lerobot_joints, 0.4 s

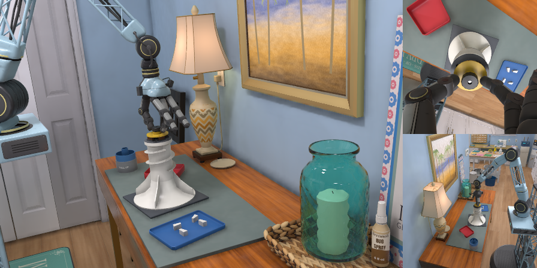R joints 30 17 8 125 -6 39 54, 527 -223 1056, 0 0 -100, 31 -95 0, 41, tips 0 -33 176, 30 122 159, 0 31 178, -30 125 157. Torso joints 561. Camera -22 -1596 1414, 45 85 -26, 87 -49 -8
{"j1.pos": 30.1, "j2.pos": 16.8, "j3.pos": 8.4, "j4.pos": 124.6, "j5.pos": -5.7, "j6.pos": 38.6, "j7.pos": 54.4, "grip.pos": 27, "thumb_x.pos": 0.0, "thumb_y.pos": -33.2, "thumb_z.pos": 175.5, "index_x.pos": 30.3, "index_y.pos": 122.2, "index_z.pos": 159.2, "middle_x.pos": 0.0, "middle_y.pos": 31.2, "middle_z.pos": 178.1, "ring_x.pos": -30.3, "ring_y.pos": 124.7, "ring_z.pos": 156.8, "t1.pos": 561.0}

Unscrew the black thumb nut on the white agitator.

{"j1.pos": 22.9, "j2.pos": 16.8, "j3.pos": 0.1, "j4.pos": 124.5, "j5.pos": -1.9, "j6.pos": 38.6, "j7.pos": 93.6, "grip.pos": 27, "thumb_x.pos": 0.0, "thumb_y.pos": -33.1, "thumb_z.pos": 175.4, "index_x.pos": 30.3, "index_y.pos": 126.0, "index_z.pos": 156.3, "middle_x.pos": 0.0, "middle_y.pos": 31.3, "middle_z.pos": 178.0, "ring_x.pos": -30.3, "ring_y.pos": 125.1, "ring_z.pos": 156.7, "t1.pos": 561.9}
